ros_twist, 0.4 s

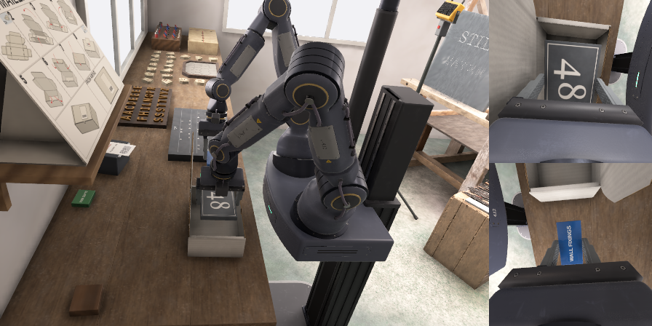R 345 -159 964, 0 27 -96, 100 0 0, 44. L 339 71 957, 0 -27 -96, -100 0 0, 100. Base. Camera 428 881 1584, -16 -84 -52, -99 11 12

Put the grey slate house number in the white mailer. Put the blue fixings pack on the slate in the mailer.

right_twist: {linear: {x: -0.026, y: 0.026, z: 0.007}, angular: {x: 0.00, y: 0.00, z: 0.00}}
right_gripper: {position: 0.042}
left_twist: {linear: {x: 0.001, y: 0.000, z: 0.000}, angular: {x: 0.00, y: -0.01, z: 0.00}}
left_gripper: {position: 0.090}
cmd_vel: {linear: {x: 0.000, y: 0.000}, angular: {z: 0.000}}
